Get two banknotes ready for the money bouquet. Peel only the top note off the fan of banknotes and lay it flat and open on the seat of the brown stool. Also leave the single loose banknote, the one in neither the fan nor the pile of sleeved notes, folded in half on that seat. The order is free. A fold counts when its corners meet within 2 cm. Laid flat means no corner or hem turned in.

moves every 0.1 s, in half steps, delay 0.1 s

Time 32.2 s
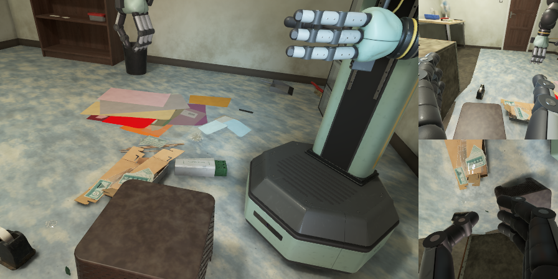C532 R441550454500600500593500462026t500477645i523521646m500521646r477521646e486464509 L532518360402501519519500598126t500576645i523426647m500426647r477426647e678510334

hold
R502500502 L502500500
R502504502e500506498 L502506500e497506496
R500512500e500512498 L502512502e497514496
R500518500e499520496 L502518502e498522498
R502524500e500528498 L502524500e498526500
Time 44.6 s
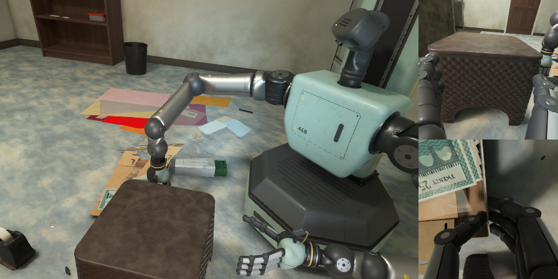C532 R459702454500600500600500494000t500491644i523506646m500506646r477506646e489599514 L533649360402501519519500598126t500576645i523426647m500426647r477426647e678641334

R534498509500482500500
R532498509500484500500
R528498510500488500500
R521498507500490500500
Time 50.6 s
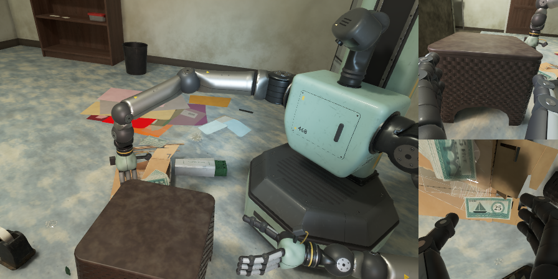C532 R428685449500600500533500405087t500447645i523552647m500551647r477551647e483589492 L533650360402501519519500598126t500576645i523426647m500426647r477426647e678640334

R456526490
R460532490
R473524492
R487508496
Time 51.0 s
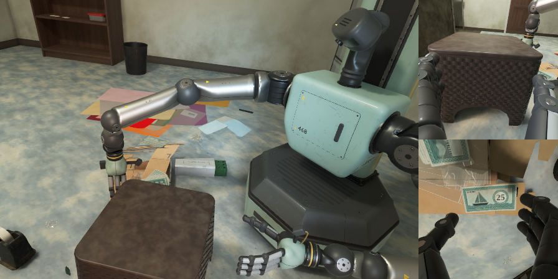C532 R419691447501600500527500404087t500447645i523552647m500551647r477551647e483596473 L533649360402501519519500598126t500576645i523426647m500426647r477426647e678640334

hold
R500498502500500502500
hold
hold
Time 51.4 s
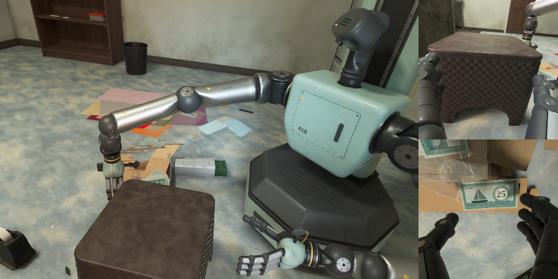C532 R418692447501600500527500404087t500447645i523552647m500551647r477551647e484598469 L533649360402501519519500598126t500576645i523426647m500426647r477426647e678640334

hold
Rt500498500i500503500m500502500r500503500
Rt500493501i500516499m500507501r500517499
Rt500485501i500530495m500515501r500531495
Rt500482501i500540487m500518500r500541487
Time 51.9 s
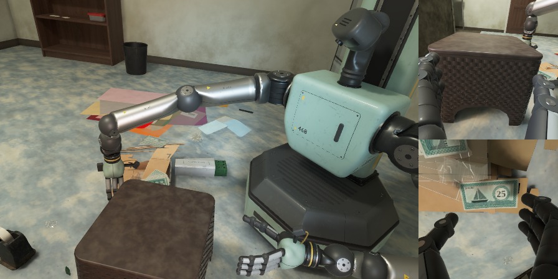C532 R418692447500600500527500404096t500443646i523561647m500556647r477561647e484598469 L533650360402501519519500598126t500576645i523426647m500426647r477426647e678640334

Rt500484499i500533485m500515499r500532485
Ri500522487r500520487
Rr500507494
Rr500507494
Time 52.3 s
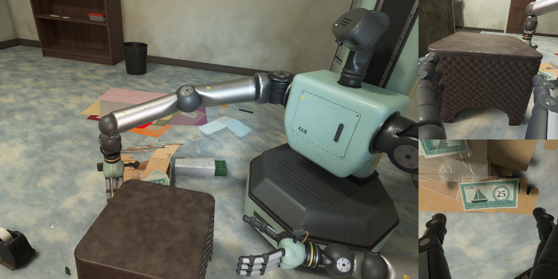C532 R418692447500600500527500404126t500427646i523598633m500574647r477597634e484598469 L533650360402501519519500598126t500576645i523426647m500426647r477426647e678640334

hold
R502506500t500504500m500496500r500504496
R502518500t500507500m500493500r500501499
R504526499t500510500m500490500
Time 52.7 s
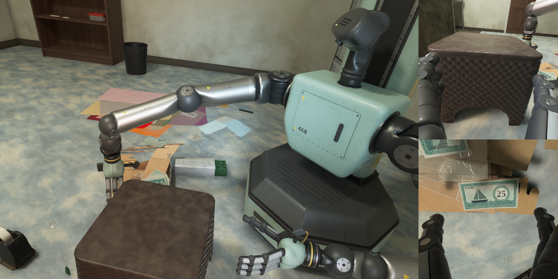C532 R418693447500600500527500404126t500425645i523602630m500573647r477603629e485598469 L533649360402501519519500598126t500576645i523426647m500426647r477426647e678640334

R504528499t500510500m500490500
R504528497t500509500m500490500
R504530499t500508499m500490499
R502526498498500502500t500506499m500496499e504518497
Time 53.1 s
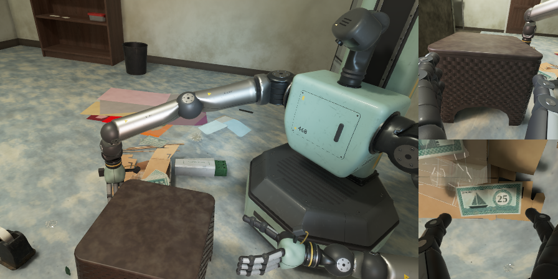C532 R418699446501600500527500404106t500437646i523602630m500560647r477603629e486603465 L533650360402501519519500598126t500576645i523426647m500426647r477426647e678640334

R502524500t500506500m500496500e504516499
R502518500t500499501m500493501r500499501
R502516500t500510502i500497503m500476500r500496503
R502514500t500499500i500501499m500499500r500500499
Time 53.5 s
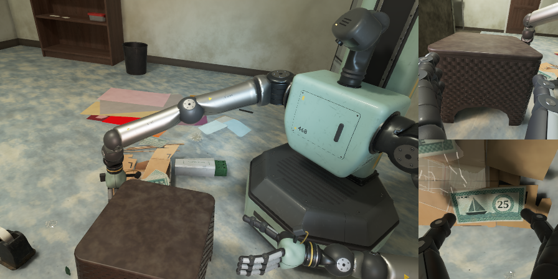C532 R418705446500600500527500404091t500442646i523602630m500551647r477602630e488608463 L533649360402501519519500598126t500576645i523426647m500426647r477426647e678640334

R502514500t500502499i500501499m500506499r500501499
R500512502
R500512502t500501499
R502514500
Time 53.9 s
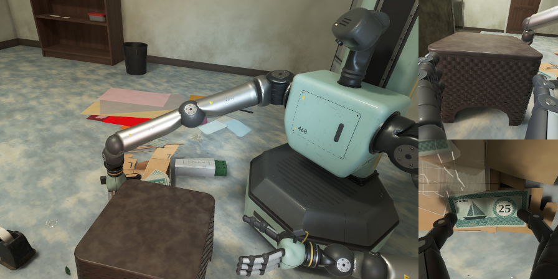C532 R418709446500600500527500404089t500445645i523603629m500551647r477603629e489610462 L533650360402501519519500598126t500576645i523426647m500426647r477426647e678640334

R502514500
R502510500
R500504500500500500500
hold
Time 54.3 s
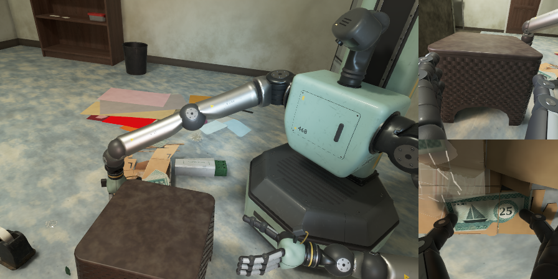C532 R419711446500600500527500404089t500445645i523603629m500552646r477602629e490612461 L533650360402501519519500598126t500576645i523426647m500426647r477426647e678640334

hold
Rm500501501
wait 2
R502508502500500502500e499500510
R502514502499500506500t500499500e493496519
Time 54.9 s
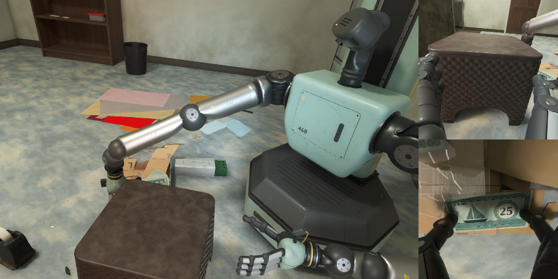C532 R418711446500600499527499404089t500446645i523603629m500553647r477602629e490612461 L533650360402500519519500598126t500576645i523426647m500426647r477426647e678640334

R504514501e496500515
Re501506504
hold
hold
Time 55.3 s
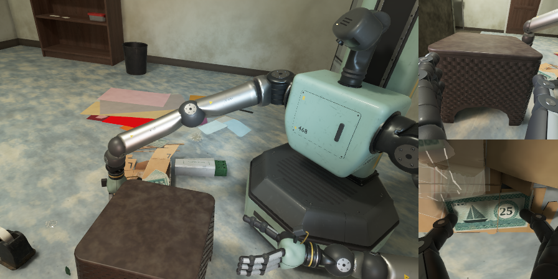C532 R418711446497600498527499404090t500446645i523603629m500553646r477602629e488611464 L533650360402500519519500598126t500576645i523426647m500426647r477426647e678640334

R505514503t500501500m500498500
R503514506t500505500m500495500
R503514508t500509500m500491500
R503514510t500511501m500487501
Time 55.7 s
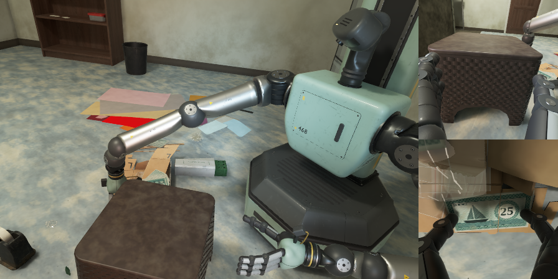C532 R418711446497600499527500404090t500447645i523603629m500554646r477602629e488611464 L533649360402500519519500598126t500576645i523426647m500426647r477426647e678641334

R503514510t500511501m500486501
R503514510m500486501
R503514508t500508500m500487501
R503514508t500507500m500488501
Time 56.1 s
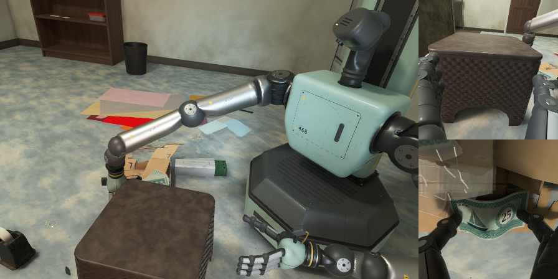C532 R417711448497600499526500404077t500453645i523603629m500547646r477602629e488611464 L533649360402500519519500598126t500576645i523426647m500426647r477426647e678641334

R503514510t500507500
R504514512t500508500m500494500
R503514510t500504500
R505514509t500505500
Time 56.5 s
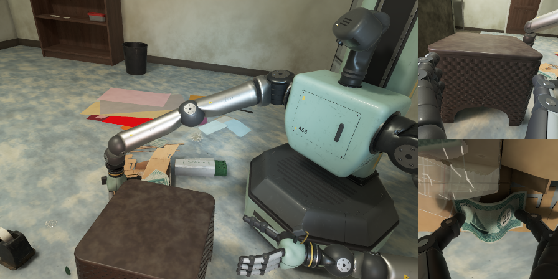C532 R417711449497600499526500404070t500458645i523603629m500545646r477602629e488611465 L533649360402500519519500598126t500576645i523426647m500426647r477426647e678641334

R505514507m500494501
R505514505
hold
Rm500494501
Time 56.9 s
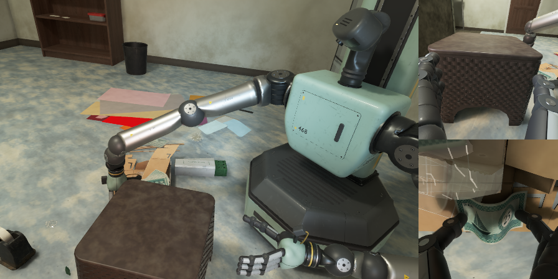C532 R417711450497600499526499404068t500460644i523603629m500546646r477602629e488611466 L533649360402500519519500598126t500576645i523426647m500426647r477426647e678641334

Rt500504500m500492500
R507506503t500514498i500496504m500478498r500495504
R507498503t500521496i500494505m500467494r500494505
R505492503t500517497i500494505m500475496r500494505
R502488500t500511499i500494505m500490499r500494505
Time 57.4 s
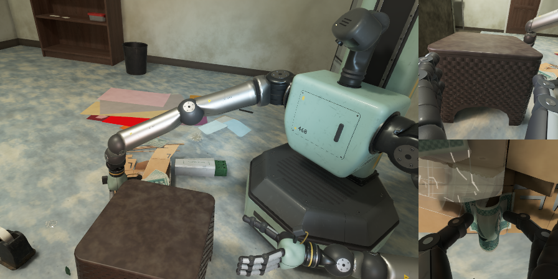C532 R417711450497600499527500404032t500473642i523599633m500523643r477598633e487610467 L533650360402501519519500598126t500576645i523426647m500426647r477426647e678641334

Rt500503502i500494505m500506503r500494505
R500496502t500498503i500493505m500511504r500493505
Rt500498503i500501499m500508503r500499500
Ri500505496r500505496
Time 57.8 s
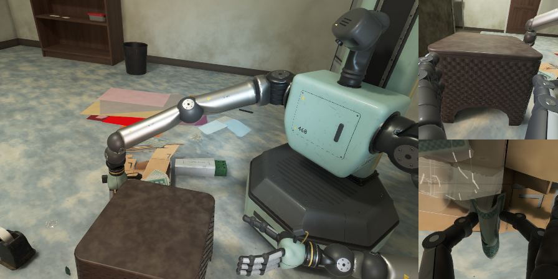C532 R417710450497600499527500404030t500478644i523591638m500525646r477591639e487608468 L533649360402501519519500598126t500576645i523426647m500426647r477426647e678640334

Ri500505496
Rt500501500i500504497r500506496
Ri500503497r500504497
R502498502
Ri500502498r500502498
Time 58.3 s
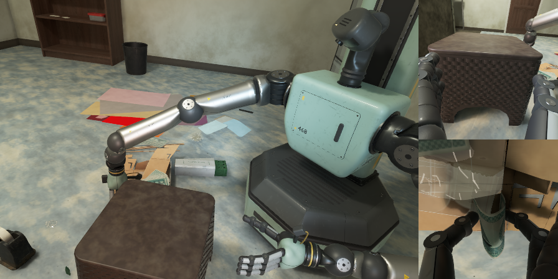C532 R417710450497600499527500404032t500477645i523598633m500527646r477599633e487608468 L533649360402501519519500598126t500576645i523426647m500426647r477426647e678640334

Rt500501500
Rr500502498
Rm500499500
Rt500504499m500495499
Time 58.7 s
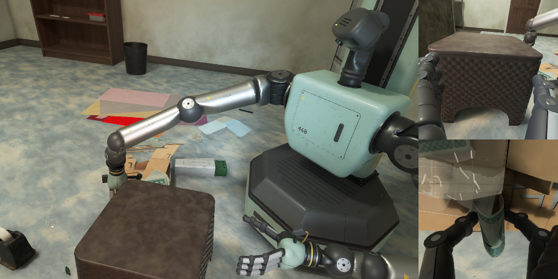C532 R417710450497600499527500404031t500478645i523600631m500527646r477598633e487608469 L533649360402501519519500598126t500576645i523426647m500426647r477426647e678640334

Rt500507498i500496503m500489497r500501499
R502496500t500511496i500494505m500484495r500497502
R502494500t500510497i500494505m500486496r500495504
R502492500t500508498i500493505m500490498r500495504
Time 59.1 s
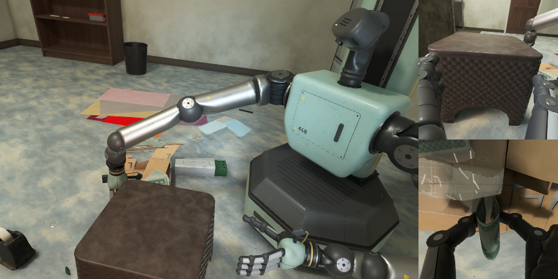C532 R417710450497600499527500404012t500485643i523596635m500515643r477594636e487608469 L533649360402501519519500598126t500576645i523426647m500426647r477426647e678640334

R502492500t500506499i500493504m500494499r500497502
R500490502t500506499i500493504m500495499
R500488502t500505499i500493504m500496499r500498501
R502486500t500505499i500493504m500495499r500497502
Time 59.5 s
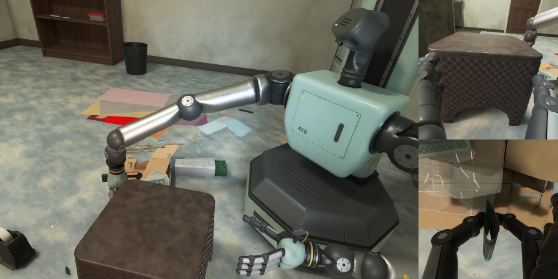C532 R417708450497600499527500404000t500491642i523587640m500509642r477589640e486606471 L533649360402501519519500598126t500576645i523426647m500426647r477426647e678640334

R502484500t500505499i500493504m500494499r500496502
R502478500t500506498i500493503
R500468502t500507498m500493498
R500460502r500496502
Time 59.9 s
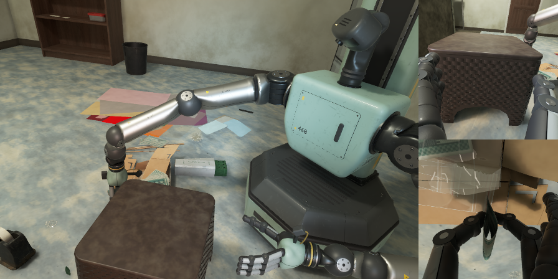C532 R417703450497600499527500404000t500492643i523578644m500509643r477585642e484602475 L533649360402501519519500598126t500576645i523426647m500426647r477426647e678640334

R502454500m500492497r500495502
R502454500t500508497m500491497
R502458500r500496502
R502472500r500497501
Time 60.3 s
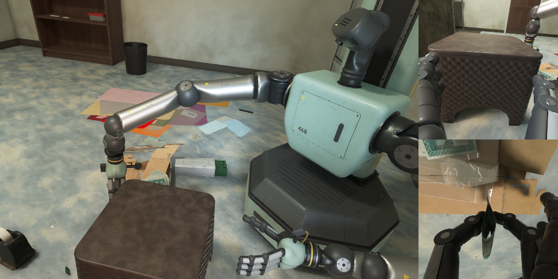C532 R417695450497600499527500404000t500492643i523578645m500509644r477580644e483597479 L533649360402500519519500598126t500576645i523426647m500426647r477426647e678640334

hold
Rm500490496
hold
hold
R504466501500504502500
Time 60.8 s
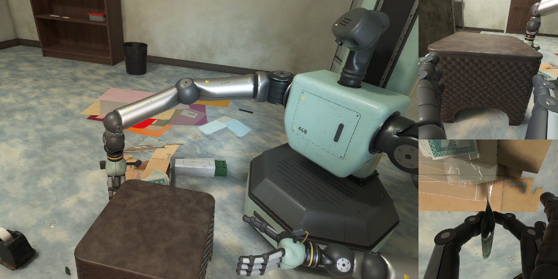C532 R418693450497600499527500404000t500492644i523578645m500509644r477578645e483595480 L533650360402501519519500598126t500576645i523426647m500426647r477426647e678640334

R508432503498506502500
R510408502497506505500
R515402504497506505500e502442554
R513396504499508504500e504432544 Le498498498
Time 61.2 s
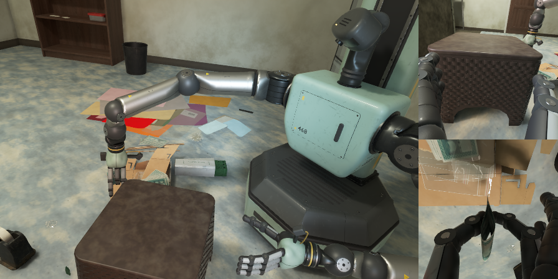C532 R419681451495600498524499403000t500492644i523578645m500509644r477578645e482588489 L533649360402500519519500598126t500576645i523426647m500426647r477426647e678640334

R512396502499508504500e509430533
R515402504498508502500e512438529
R514394502496508503500e513432522
R519398493496508503500e517432518
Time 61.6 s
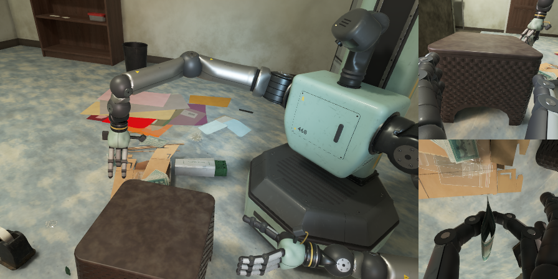C532 R422655452491600496517498402000t500492644i523578645m500509644r477578645e485569500 L533649360402500519519500598126t500576645i523426647m500426647r477426647e678640334

R522400485497510505500e518434510
R528410470499510506500e518440499
R535418452499512506500e515450490
R541432435497512508500e515448480
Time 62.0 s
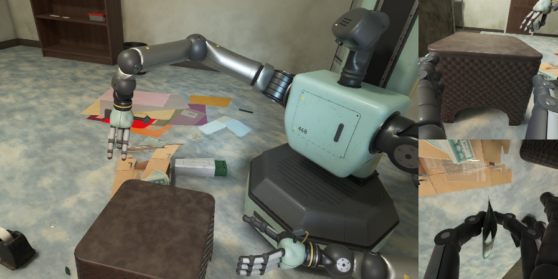C532 R427635447486599495510497401000t500492644i523578645m500509644r477578645e489556501 L533650360402500519519500598126t500576645i523426647m500426647r477426647e678640334

R545450425497512508500e512456470
R548468416499512508500e504476461
R547482410497512508500e505476449
R547492408497510508500e507470440
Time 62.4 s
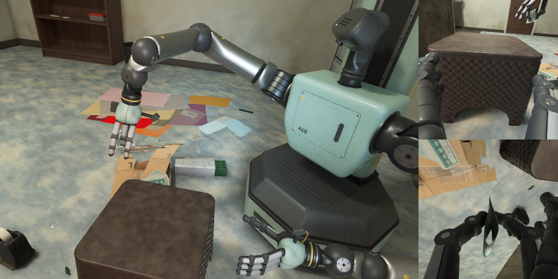C532 R436626432480598495502496400000t500492644i523578645m500509644r477578645e491550496 L533649360402500519519500598126t500576645i523426647m500426647r477426647e678640334

R547494410497510507500e507478436
R547496410497510507500e506486430
R547498410499510508500
R547496408499508508500
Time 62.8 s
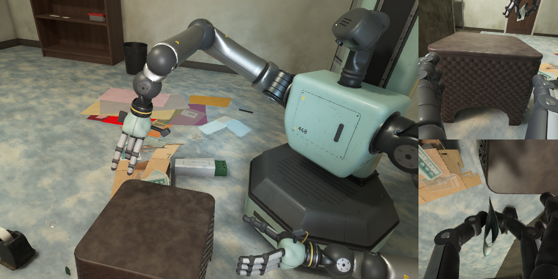C532 R447624409473596496493494400000t500492644i523578645m500509644r477578645e493544478 L533650360402501519519500598126t500576645i523426647m500426647r477426647e678640334

R547498406497508508500e524482414
R547496408497510508500e532480412
R548496412497510508500e530492413
R548500414497510508500e530504415
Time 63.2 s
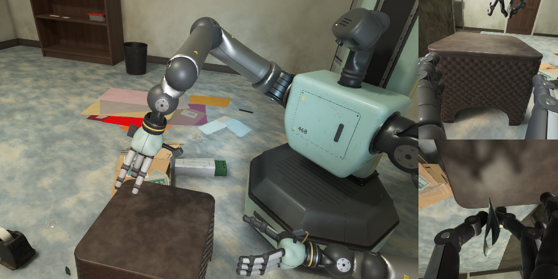C532 R458624389466594497486492401000t500492644i523578645m500509644r477578645e499541459 L533650360402500519519500598126t500576645i523426647m500426647r477426647e678640334

R549502418497510508500e538500416
R549508436497506507500e538494432
R550512454499504504500e531496451
R550522472
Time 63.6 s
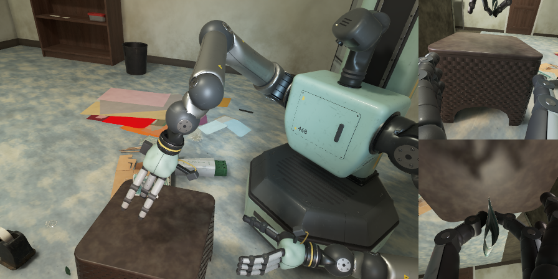C532 R467625374462592498481490402000t500492644i523578645m500509644r477578645e505540446 L533649360402500519519500598126t500576645i523426647m500426647r477426647e678640334

R552528482
R549528489
R539522492
R524512496
